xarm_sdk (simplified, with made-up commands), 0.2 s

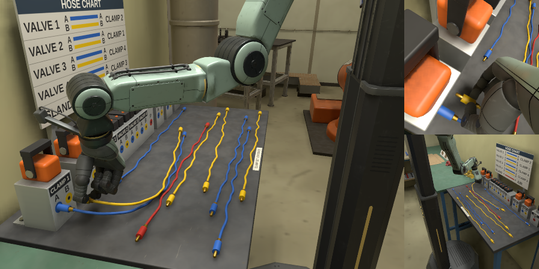R 526 336 43, 15 42 -90, -1 -91 -42, 0, tips 24 42 129, 24 68 131, 8 54 75, -14 52 67. Base. Camera 154 866 462, 19 -90 -39, -98 -21 0
arm.set_servo_cartesian([526.2, 335.6, 43.4, -154.8, -7.4, -3.9])
arm.set_gripper_position(2)
arm.move_thumb(23.5, 42.1, 128.7)
arm.move_index(24.3, 68.4, 131.1)
arm.move_middle(8.2, 54.4, 75.0)
arm.move_ring(-13.6, 51.7, 66.9)
base.move(0.0, 0.0, 0.0)

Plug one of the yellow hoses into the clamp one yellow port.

arm.set_servo_cartesian([525.3, 336.4, 42.0, -154.9, -5.6, -6.2])
arm.set_gripper_position(0)
arm.move_thumb(25.5, 53.4, 123.4)
arm.move_index(26.4, 57.2, 124.9)
arm.move_middle(8.2, 54.4, 74.2)
arm.move_ring(-13.7, 52.0, 66.4)
base.move(0.1, 0.0, 0.0)
